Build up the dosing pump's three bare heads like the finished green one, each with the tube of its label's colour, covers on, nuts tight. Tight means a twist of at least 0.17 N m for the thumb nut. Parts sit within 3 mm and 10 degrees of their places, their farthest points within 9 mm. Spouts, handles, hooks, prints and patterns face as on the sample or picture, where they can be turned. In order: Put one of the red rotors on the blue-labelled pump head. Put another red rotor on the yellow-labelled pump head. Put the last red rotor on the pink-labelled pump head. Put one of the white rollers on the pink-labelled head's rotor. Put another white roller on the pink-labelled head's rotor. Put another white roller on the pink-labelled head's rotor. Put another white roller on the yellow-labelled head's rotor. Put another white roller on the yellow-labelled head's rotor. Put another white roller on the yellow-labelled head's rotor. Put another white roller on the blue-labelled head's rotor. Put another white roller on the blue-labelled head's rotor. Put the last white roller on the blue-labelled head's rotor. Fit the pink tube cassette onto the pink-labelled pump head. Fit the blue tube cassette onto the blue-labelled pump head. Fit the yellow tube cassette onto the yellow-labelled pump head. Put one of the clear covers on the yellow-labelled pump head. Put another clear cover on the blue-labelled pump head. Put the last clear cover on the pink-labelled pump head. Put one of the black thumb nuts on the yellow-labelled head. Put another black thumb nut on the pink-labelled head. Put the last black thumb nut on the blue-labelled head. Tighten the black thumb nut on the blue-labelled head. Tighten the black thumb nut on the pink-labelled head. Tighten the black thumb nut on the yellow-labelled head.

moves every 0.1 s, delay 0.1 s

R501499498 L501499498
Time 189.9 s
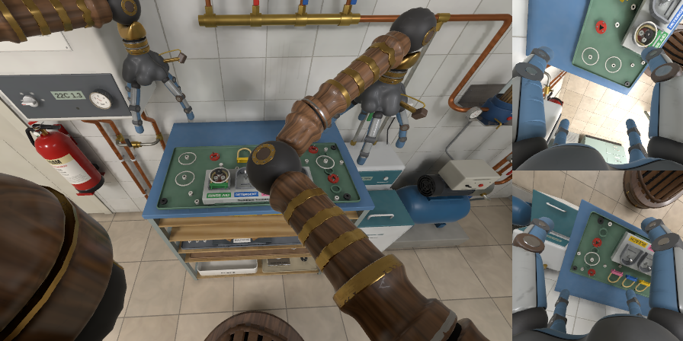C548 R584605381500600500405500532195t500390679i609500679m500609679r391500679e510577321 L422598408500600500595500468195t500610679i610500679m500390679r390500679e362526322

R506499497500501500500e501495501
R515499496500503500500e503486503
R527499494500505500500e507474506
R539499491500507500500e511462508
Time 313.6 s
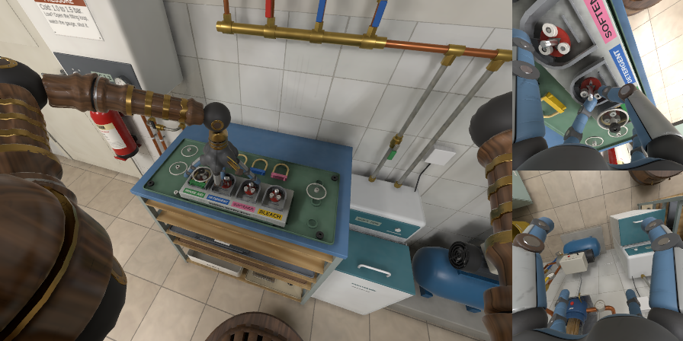C548 R706611289500600500475500597195t500390679i609500679m500609679r391500679e609552323 L468657380493600501493500400011t500515679i638500665m500484679r369500669e380549350

hold
hold
Lt500497499m500504498
Lt500499500m500501500
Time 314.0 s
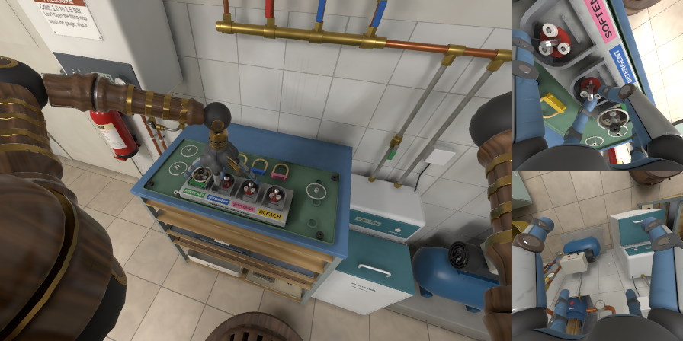C548 R706610289500600500475500597195t500390679i609500679m500609679r391500679e609552323 L468657380492600501492500400011t500515679i638500665m500484679r371500670e380549350

Lt500501500i499500500m500499500
Li499500500m500498500
Lt500502499i500500501m500498499
Lt500503500i502500499m500497500
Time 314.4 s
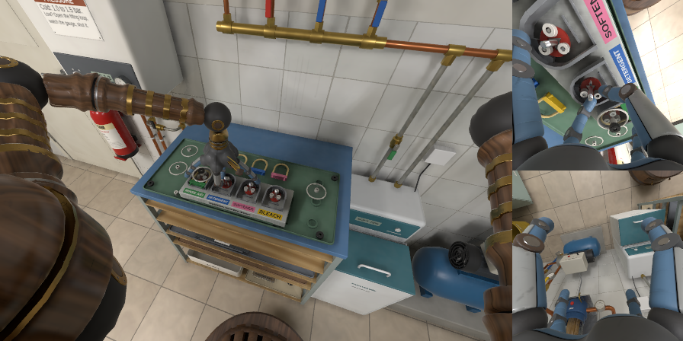C548 R706610289500600500475500597195t500390679i609500679m500609679r391500679e609552323 L468657380492600501493500400014t500516679i638500664m500483679r370500670e380549350

Lt500504500i502500499m500497500
Li499500501
Li497500502
hold
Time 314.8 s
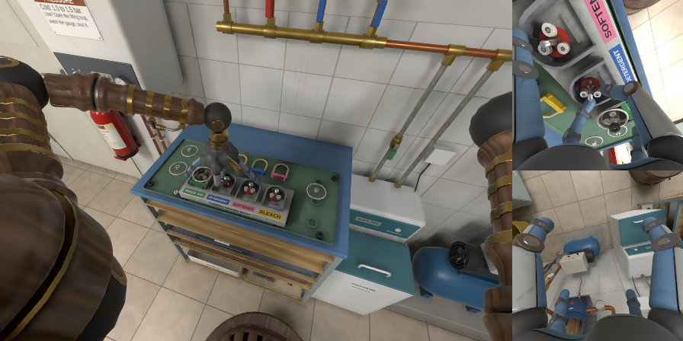C548 R706610289500600500475500597195t500390679i609500679m500609679r391500679e609552323 L468657380492600501493500400021t500520679i640500663m500480679r370500670e381549350

L500498499500500501500i497500503
L500493499501500502500i497500503
L499486499501499502500
L496479498500496501500i501500499r496500498
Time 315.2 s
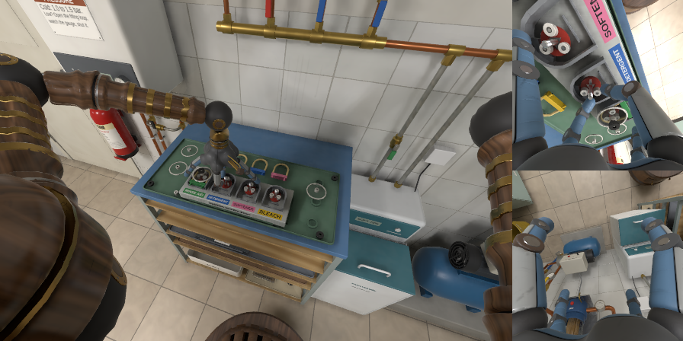C548 R706610289500600500475500597195t500390679i609500679m500609679r391500679e609552323 L468655380490600501493501400021t500520679i637500665m500480679r370500670e381548350

L493475498500490500500i506500495r490500493
L490477498500482499500i508500493r488500491
L487482498500475499500i507500494r490500492
L484485498500471499500r493500494
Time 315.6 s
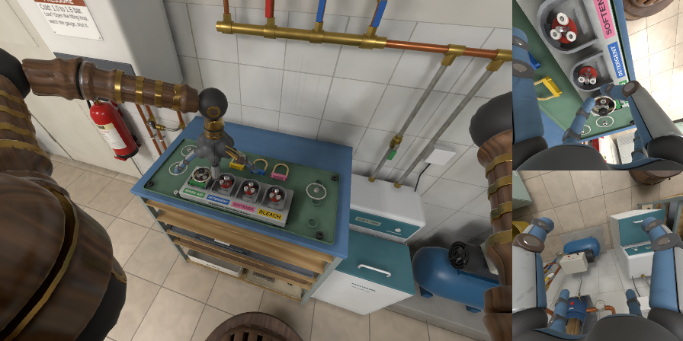C548 R706611289500600500475500597195t500390679i609500679m500609679r391500679e609552323 L465645380491600500513501401021t500520679i642500661m500480679r360500663e379542347

L481488498500471499500r496500496
L480490497500471499500i501500499r497500498
L479492497500471499500
L479494497500472499500
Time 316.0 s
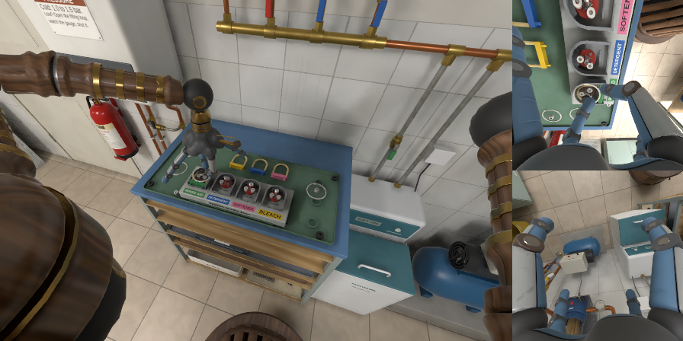C548 R706610289500600500475500597195t500390679i609500679m500609679r391500679e609552323 L457641379493600496555500416021t500520679i645500658m500480679r354500658e372538340

L478496497501472499500
L478497497501472499500
L478498497501472499500
L478499497501471500500
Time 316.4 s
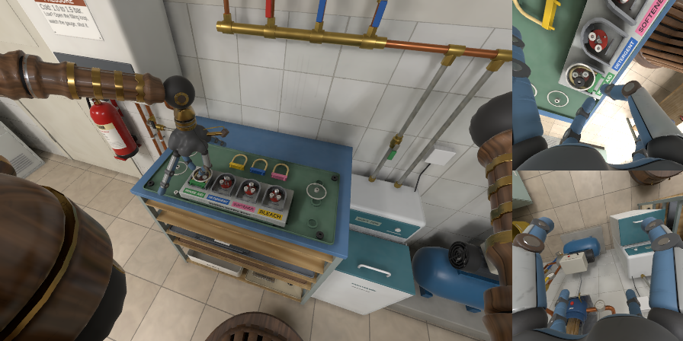C548 R706610289500600500475500597195t500390679i609500679m500609679r391500679e609552323 L448639378497600495585500447021t500520679i645500658m500480679r354500658e365536332

L478500497501471500500
L478502496501472500500
L478503496501472500500
L479504497501472500500
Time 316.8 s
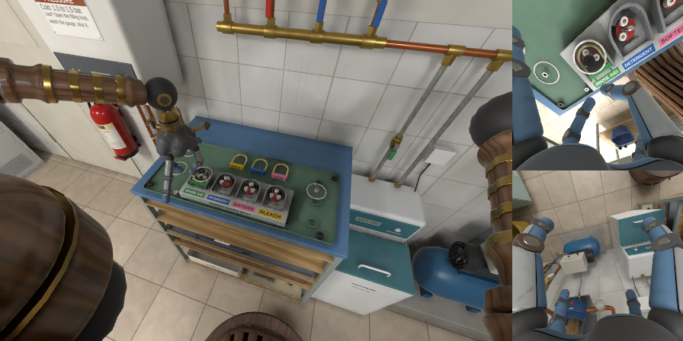C548 R706610289500600500475500597195t500390679i609500679m500609679r391500679e609552323 L438640377499600496599500489021t500520679i645500658m500480679r354500658e359534323

L480505497501472500500
L481508497501471500500
L482510497502471500500
L484513497502472501500
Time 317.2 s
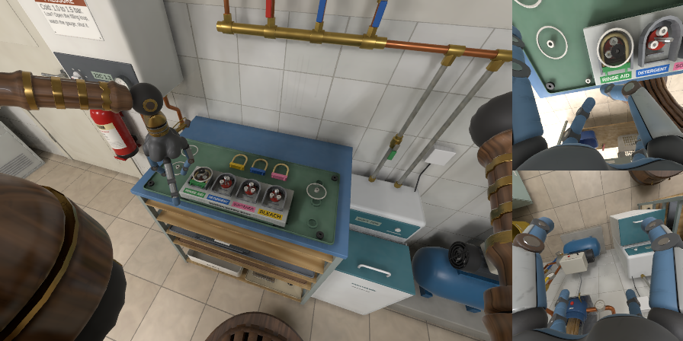C548 R706610289500600500475500597195t500390679i609500679m500609679r391500679e609552323 L429643377501600497595500533021t500520679i645500658m500480679r354500658e355533316

L486515497501472501500
L489517498501471501500
L492519498501472501500
L495520498501473501500
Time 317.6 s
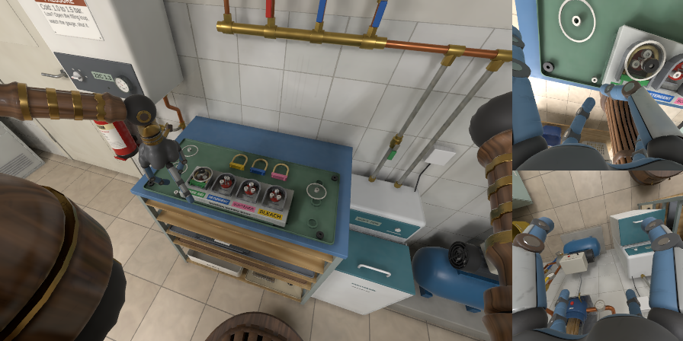C548 R706610289500600500475500597195t500390679i609500679m500609679r391500679e609552323 L424651376501600499572500570021t500520679i645500658m500480679r354500658e352535313

L498519498501475500500
L500515498501485500500
L500510499
hold
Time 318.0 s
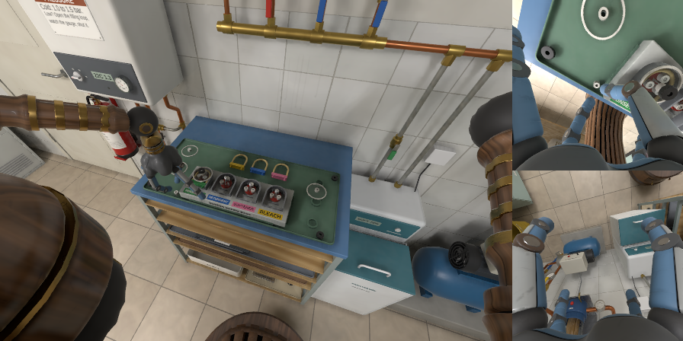C548 R706610289500600500475500597195t500390679i609500679m500609679r391500679e610552323 L423658376501600500549499587021t500520679i645500658m500480679r354500658e352539314

hold
hold
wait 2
L500506499
L500512499
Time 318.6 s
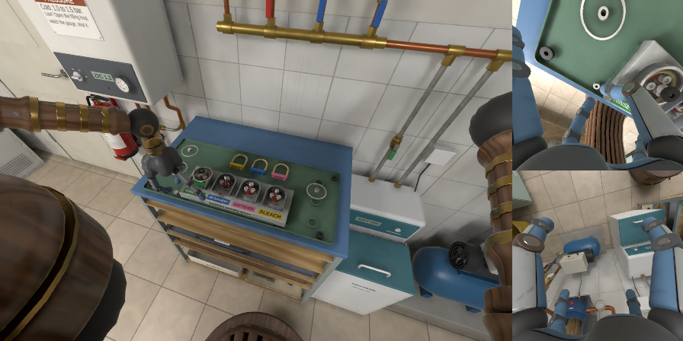C548 R706610289500600500475500597195t500390679i609500679m500609679r391500679e609552323 L423659376500600501549499587021t500520679i645500658m500480679r354500658e352540315

L500516499
L499515499500500501500
L500513499
L501509499
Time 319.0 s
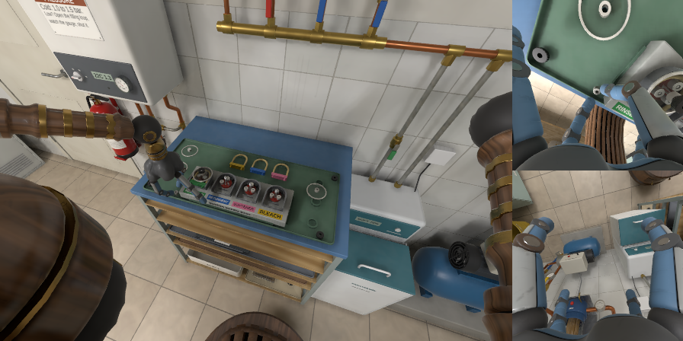C548 R706610289500600500475500597195t500390679i609500679m500609679r391500679e610552323 L422666376500600500549500587021t500520679i645500658m500480679r354500658e352544317

L501505500500500500500
L501503501
L502503501
L502503501
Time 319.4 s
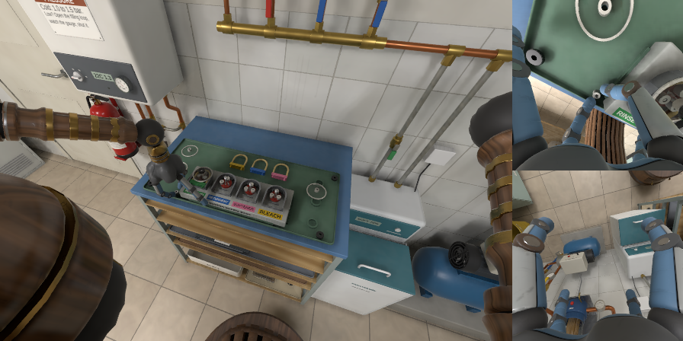C548 R706610289500600500475500597195t500390679i609500679m500609679r391500679e609552323 L423668377500600500549500587019t500520679i645500658m500482678r354500658e353546318

L501502501m500497502
Lm500496502
hold
Lm500496502
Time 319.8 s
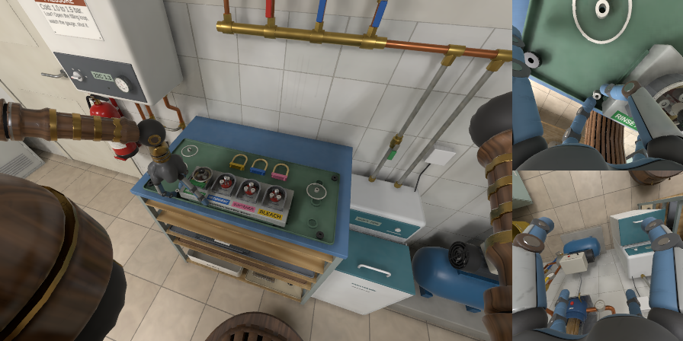C548 R706610289500600500475500597195t500390679i609500679m500609679r391500679e609552323 L423669377500600500549500587019t500520679i645500658m500482678r354500658e353547319

Lm500495502
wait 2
Lt500494500m500503501
hold
Lm500504501
Lt500497498i499500501m500504498
Lt500496497i494500505m500505496r504500503
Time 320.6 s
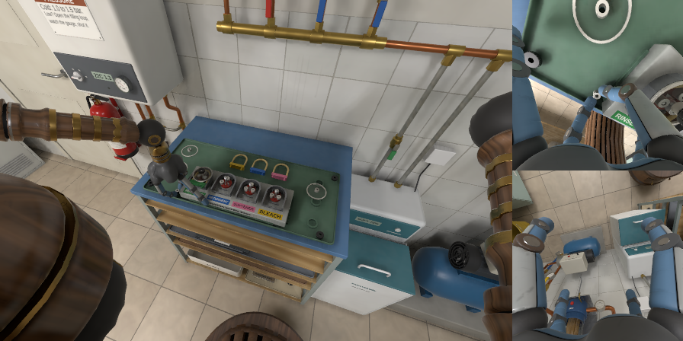C548 R706610289500600500475500597195t500390679i609500679m500609679r391500679e609552323 L423669377500600500549500587013t500516680i645500658m500483680r354500658e353547319

Lt500494497i492500506m500507496r506500505
Lt500495498i492500506r508500506
Li492500506r508500506
L500495499i494500505r508500506
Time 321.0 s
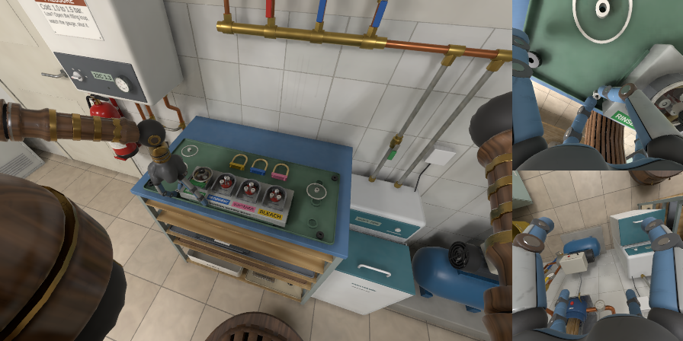C548 R706610289500600500475500597195t500390679i609500679m500609679r391500679e609552323 L423669377500600500549500587011t500515679i638500664m500484679r359500662e353547319

L500486499i494500504r508500505
L503474499i495500503r507500504
L507461499
L516455499500501500500
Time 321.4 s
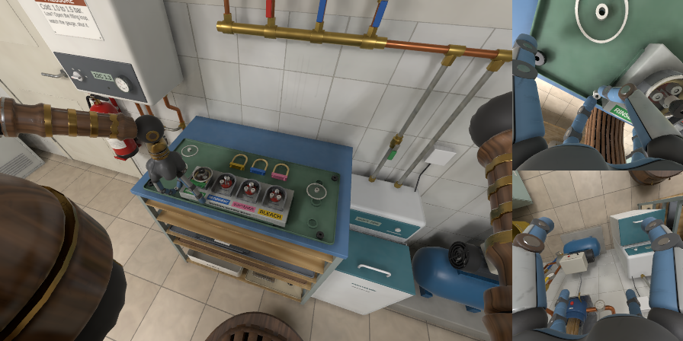C548 R706610289500600500475500597195t500390679i609500679m500609679r391500679e610552323 L424664377500600500549500587011t500515679i630500669m500484679r369499669e353543318

L528456499500502500500
L540465499499502500500
L548477500499502500500
L553487500
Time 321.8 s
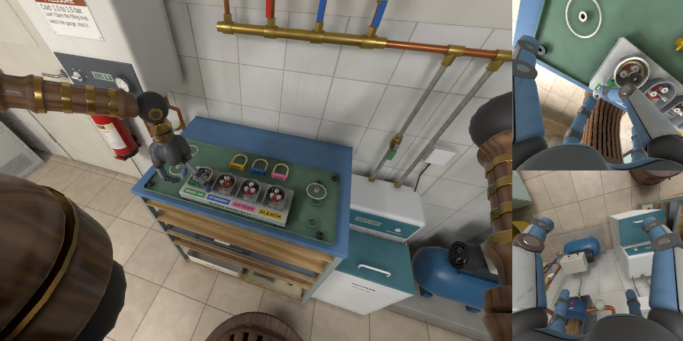C548 R706610289500600500475500597195t500390679i609500679m500609679r391500679e609552323 L435646378500600500551500586011t500515679i629500670m500484679r371499670e358532321

L555495500500502500500
L554501499
L552504499500502500500
L545508499
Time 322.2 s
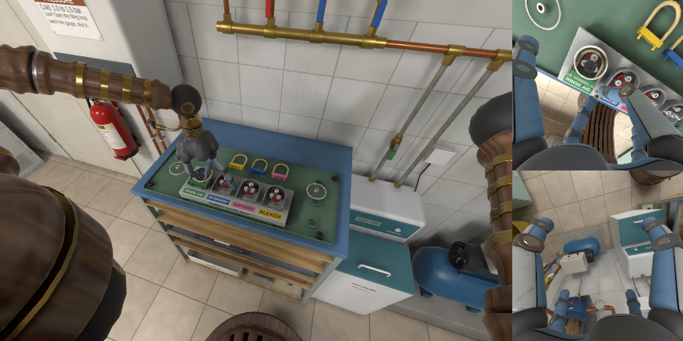C548 R706611289500600500475500597195t500390679i609500679m500609679r391500679e609552323 L461644377499600500553501585011t500515679i629500670m500484679r371499670e375532341

L535512499500501499500
L523513499
L510512499
L502508499
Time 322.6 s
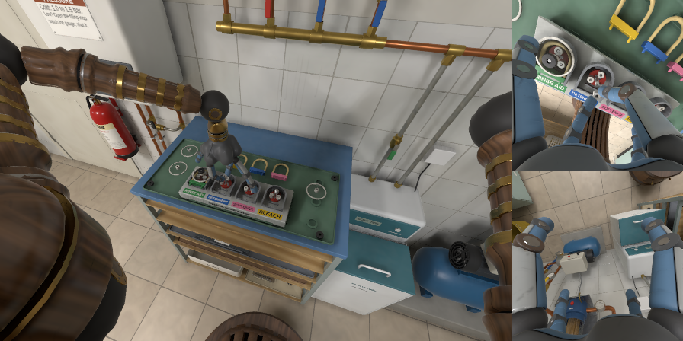C548 R706611289500600500475500597195t500390679i609500679m500609679r391500679e609552323 L473648377499600499554501584011t500515679i629500670m500484679r371499670e382536348

hold
hold
hold
hold
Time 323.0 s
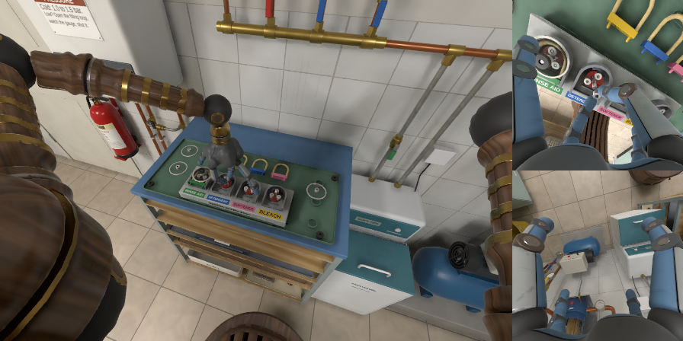C548 R706610289500600500475500597195t500390679i609500679m500609679r391500679e609552323 L474650377500600500554501584011t500515679i629500670m500484679r371499670e383538349

hold
L499505499
L499511499501501500500e500513504
L500511500e500512504
L500509499
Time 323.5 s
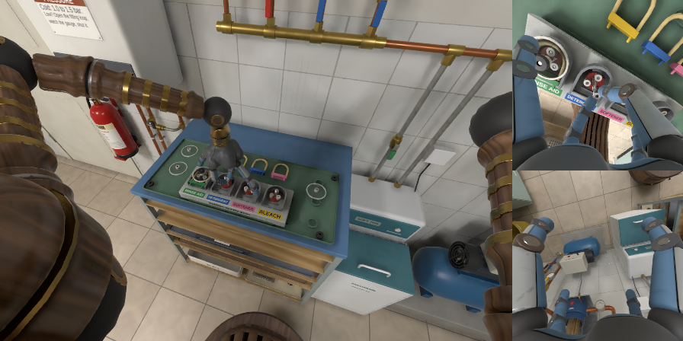C548 R706611289500600500475500597195t500390679i609500679m500609679r391500679e609552323 L474653378500600500555500584011t500515679i629500670m500484679r371499670e383540350

L500507499m498506497r500501501
L500506499
L500505499
L499504499
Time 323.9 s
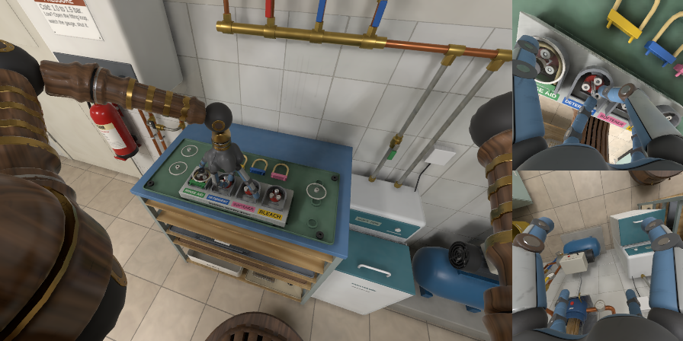C548 R706610289500600500475500597195t500390679i609500679m500609679r391500679e609552323 L474656378500600500555500583011t500515679i629500670m499484679r370500670e383542350

L499502499
hold
hold
Lt500498499m500503499
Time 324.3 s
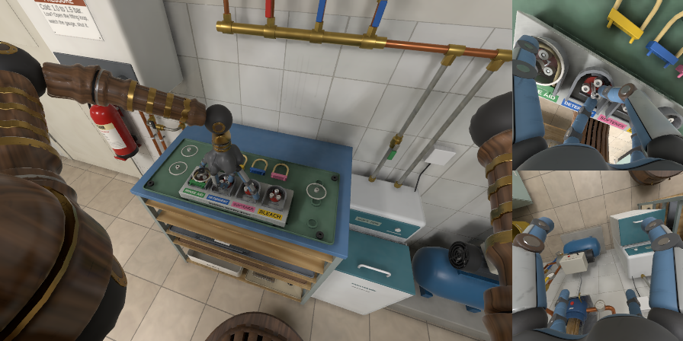C548 R706610289500600500475500597195t500390679i609500679m500609679r391500679e609552323 L474658378499600501555500583011t500515679i629500670m499484679r371500670e383543351

Lt500499500m500501500
Lt500501500m500499500
Lt500502500m500499500
Lt500503499m500498499
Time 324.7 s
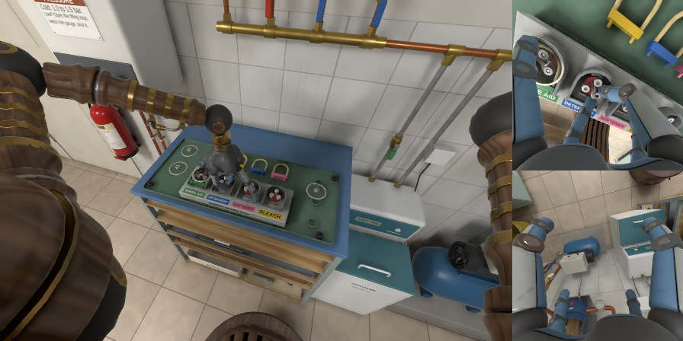C548 R706610289500600500475500597195t500390679i609500679m500609679r391500679e609552323 L474658378499600501555500583014t500516680i629500670m499483679r371500670e383543351

Lm500497499
Lt500503500
hold
L501496499
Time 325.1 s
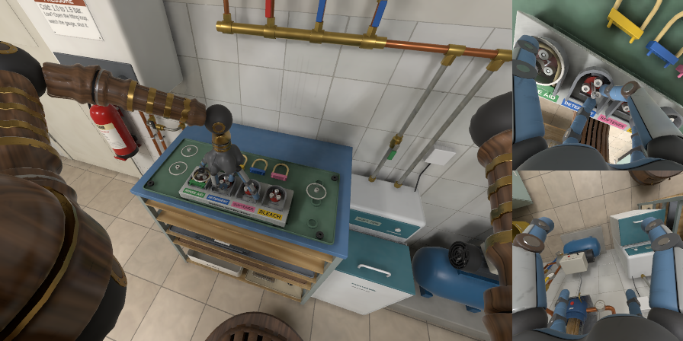C548 R706610289500600500475500597195t500390679i609500679m500609679r391500679e609552323 L474658378499600501555500583018t500519679i629500670m499481678r371500670e383543351

L502490500
L509484502500499499500i504500498r496500497
L522482506500498499500i510500493r490500493
L534484510500497500500i512500491r487500491
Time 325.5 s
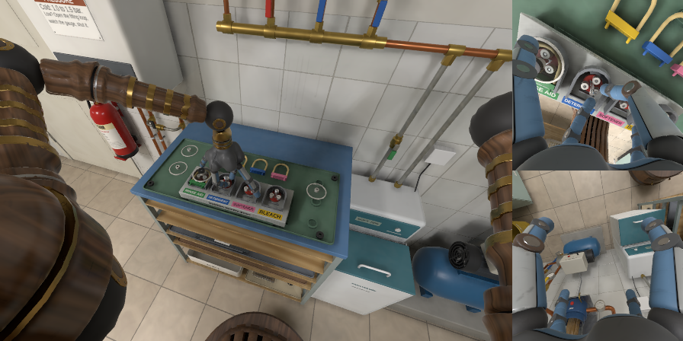C548 R706610289500600500475500597195t500390679i609500679m500609679r391500679e609552323 L476654378500600501555499584021t500520679i630500669m499480678r370500670e384541351

L542488514500495501500i511500492r489500491
L546493515500493500500i507500494m501500501r493500494
L548497515500493500500i504500497r496500496
L547499515500493500500i502500498m501500500r497500497
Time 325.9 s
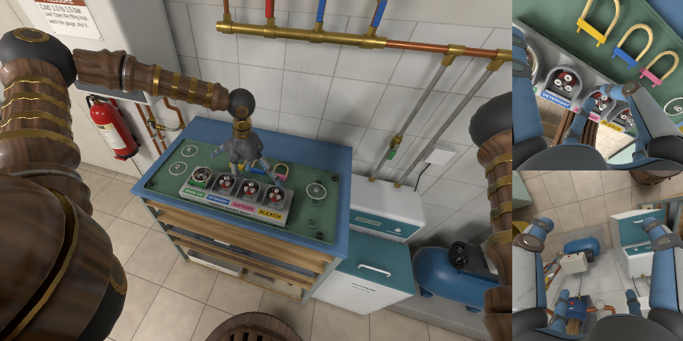C548 R706611289500600500475500597195t500390679i609500679m500609679r391500679e609552323 L493649384500600500548500588021t500520679i644500660m499480679r357500660e399541359

L547501515501493499500
L545505514501493499500
L541509513501493500500
L533513511501494500500i503500497
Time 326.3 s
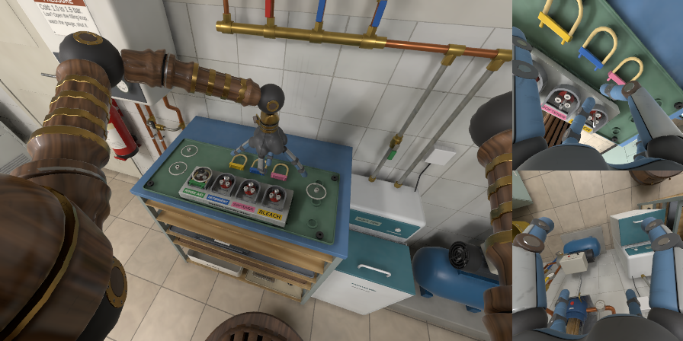C548 R706611288500600500475500597195t500390679i609500679m500609679r391500679e609552323 L514650391500600500538500592021t500520679i642500661m500480679r355500657e418545367

L523518507501496499500i503500497
L512517504501497499500
L503512502i503500497
L499507499i503500497
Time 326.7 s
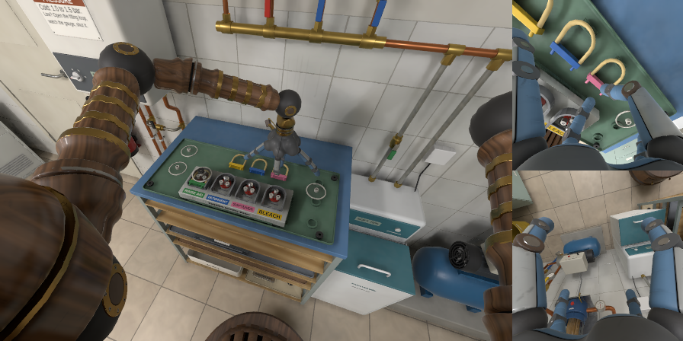C548 R706611288500600500475500597195t500390679i609500679m500609679r391500679e608552323 L525657395499600500531500595021t500520679i640500663m500480679r354500657e429550371

Li506500494
hold
L499499500
hold
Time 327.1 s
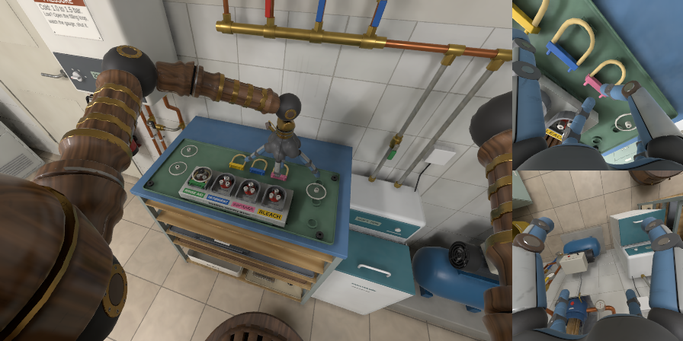C548 R706611288500600500475500597195t500390679i609500679m500609679r391500679e609552323 L525659395500600500531500595021t500520679i640500663m500480679r354500657e430552371

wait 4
L498499499
hold
hold
hold
L498506500
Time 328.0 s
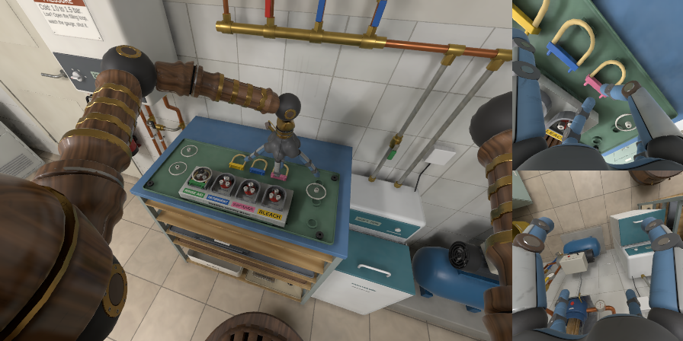C548 R706611288500600500475500597195t500390679i609500679m500609679r391500679e609552323 L525659395500600500531500595021t500520679i640500663m500480679r354500657e429552371

L498512500
L499516499
L499516499
L499513499
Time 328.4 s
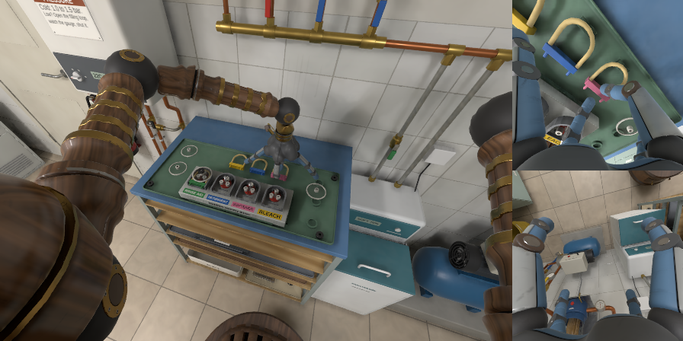C548 R706611288500600500475500597195t500390679i609500679m500609679r391500679e609552323 L525663395500600500531500595021t500520679i640500663m500480679r354500657e430554371

L499508499
L499504499
hold
hold
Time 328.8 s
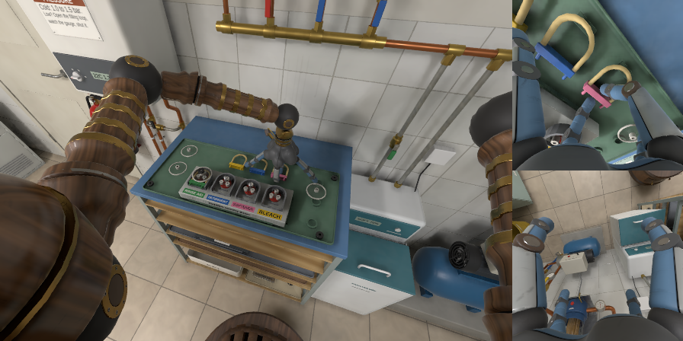C548 R706611288500600500475500597195t500390679i609500679m500609679r391500679e609552323 L525668395500600500531500595021t500520679i640500663m500480679r354500657e431557371

hold
Lt500494500m500505500
hold
Lt500494500m500505500
Lt500494500m500505500
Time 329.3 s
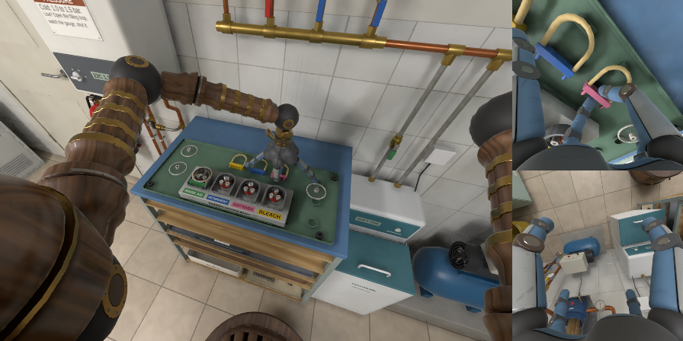C548 R706611288500600500475500597195t500390679i609500679m500609679r391500679e609552323 L525668395500600500531500595012t500515679i640500663m500483679r354500657e431557371

Lt500495497m500506497r500500501
Lt500489492i503500498m500517489r503500503
Lt500482487i499500501m500527481r507500506
Lt500480487i495500504m500528481r508500506
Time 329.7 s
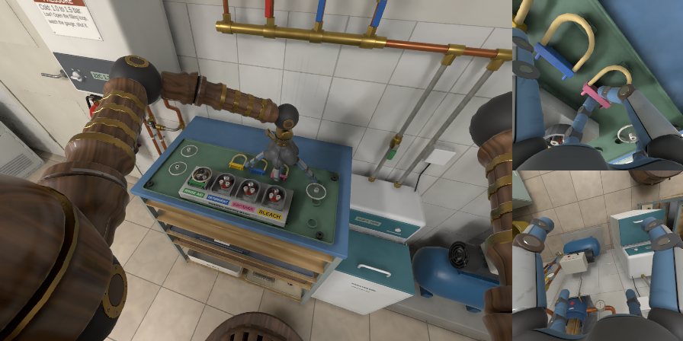C548 R706611288500600500475500597195t500390679i609500679m500609679r391500679e609552323 L525668395500600500531500595008t500514679i641500662m500485678r356500659e431557371

L499495499t500481488i491500507r508500506
L499487499i492500506m500526482r508500506
L497475498i494500504r508500505
L494464496i496500503r508500505
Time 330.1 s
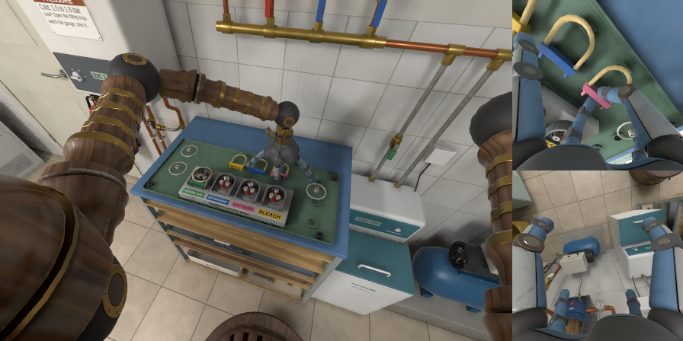C548 R706611288500600500475500597195t500390679i609500679m500609679r391500679e609552323 L525664395500600500531500595008t500513678i633500669m500486678r366500666e430555371

L489458490i496500502r508500505
L482459482499500500500i496500502r508500505
L474466475r508500505
L467477469i495500503r509500504
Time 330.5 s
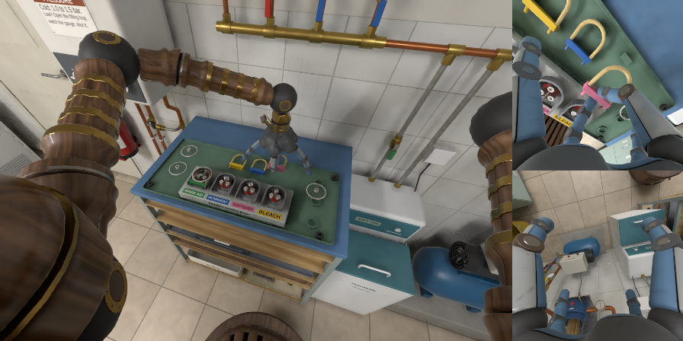C548 R706611288500600500475500597195t500390679i609500679m500609679r391500679e609552323 L519647389500600500531499595008t500513678i627500672m500486678r375500672e423544369

L464488465i494500503r508500504
L462496464
L463502464
L465507465i496500502
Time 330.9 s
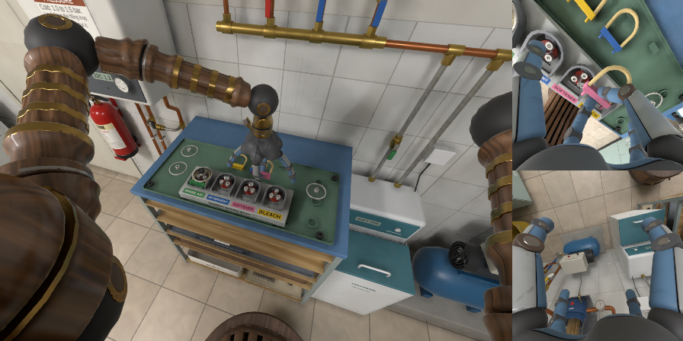C548 R706611288500600500475500597195t500390679i609500679m500609679r391500679e609552323 L504643375500600501531499595008t500513678i621500675m500486678r384500677e408536362

L471512471
L479516479
L487516487
L494513494
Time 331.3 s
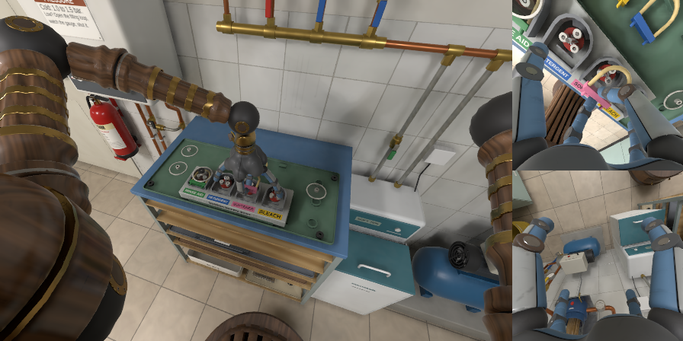C548 R706610289500600500475500597195t500390679i609500679m500609679r391500679e609552323 L493649364500600500531500595008t500513678i618500676m500486678r384500677e398536358

L498508498
hold
hold
hold
hold
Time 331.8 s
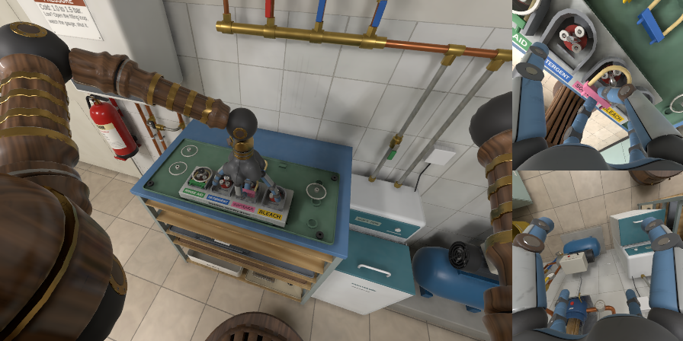C548 R706611289500600500475500597195t500390679i609500679m500609679r391500679e609552323 L492651363500600500531500595008t500513678i618500677m500486678r384500677e397538358

hold
L500500499
hold
L500499499
L500499499
hold
Li504500497r496500497
Lr494500496
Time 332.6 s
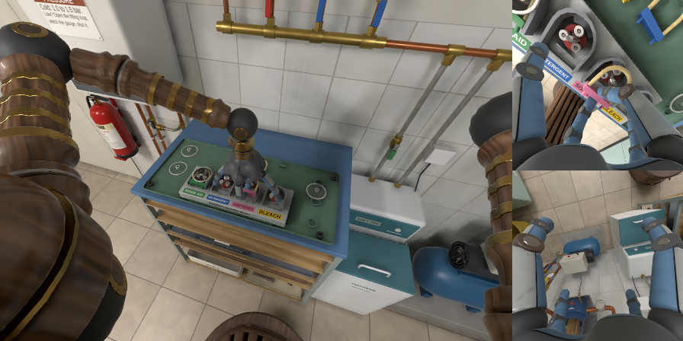C548 R706611289500600500475500597195t500390679i609500679m500609679r391500679e609552323 L492652363500600500531500595008t500513678i618500677m500486678r384500677e397538358

Li505500497r492500496
Li507500496r490500495
Li507500496r491500495
Li506500496
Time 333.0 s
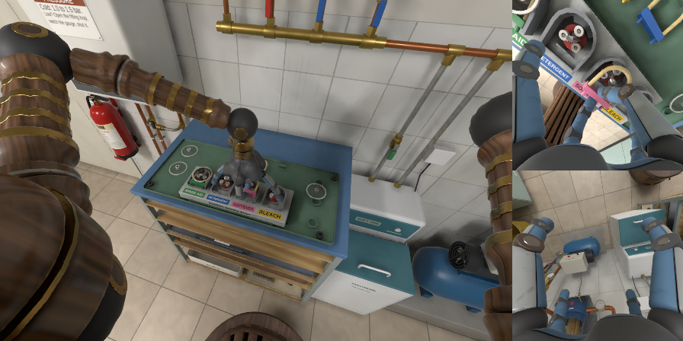C548 R706611289500600500475500597195t500390679i609500679m500609679r391500679e609552323 L492652363500600500531500595008t500513678i623500673m500486678r376500673e397538358

Li505500496r495500496
Li505500496r495500496
hold
hold
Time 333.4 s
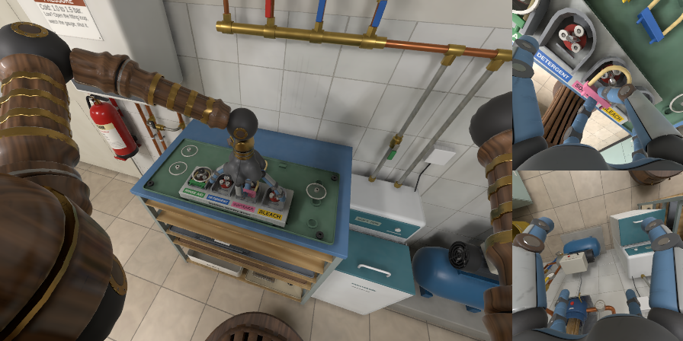C548 R706611289500600500475500597195t500390679i609500679m500609679r391500679e609552323 L492652363500600500531500595008t500513678i630500668m500486678r369500668e397538358

L499502498507501504500e515497506
L498504497514501508500
L499504496513501505500
L501503497508501501500
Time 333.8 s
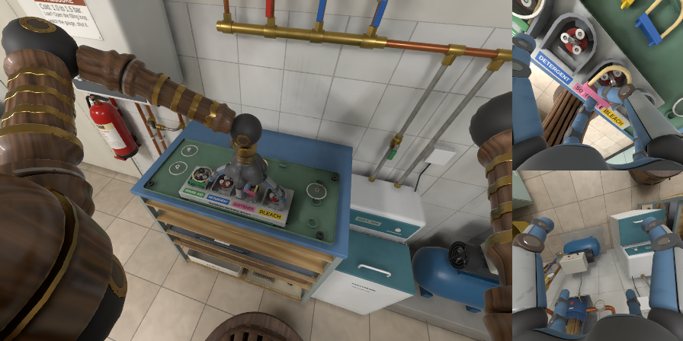C548 R706610289500600500475500597195t500390679i609500679m500609679r391500679e609552323 L492653363494599509532493594008t500513678i632500667m500486678r366500666e403535360

L501502497
L501502497501500499500
L499503499499500494500
L496504500497500489500
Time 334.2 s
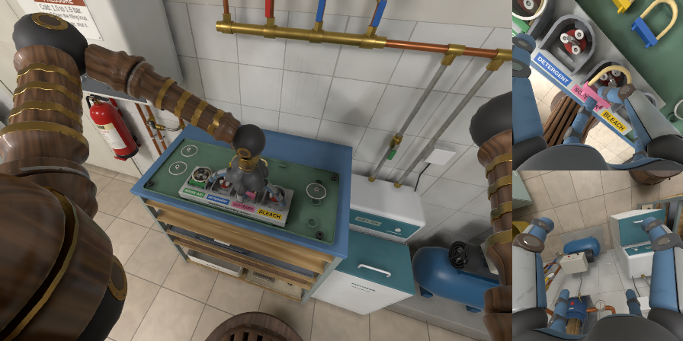C548 R706610289500600500475500597195t500390679i609500679m500609679r391500679e609552323 L493654363494598517533486593008t500513678i632500667m500486678r366500666e405535361

L496506500497500491500
L497508500
L499510500
L499510499
